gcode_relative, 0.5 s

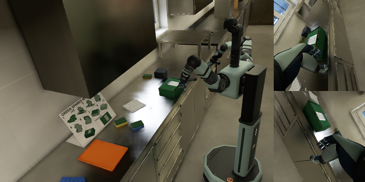R 390 -181 1032, 0 0 -100, 81 59 0, 40, tips 12 13 105, 17 65 105, 3 66 106, -10 66 102. L 388 186 1030, -1 1 -100, -82 57 1, 40, tips 12 -13 105, 18 -66 105, 3 -66 105, -11 -66 102. Base. Camera -633 1510 1975, 69 -55 -48, -67 -73 -14

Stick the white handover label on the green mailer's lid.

T1 G91 G1 X-0.4 Y-0.2 Z0.1
T2 G91 G1 X-1.2 Y-0.3 Z0.2
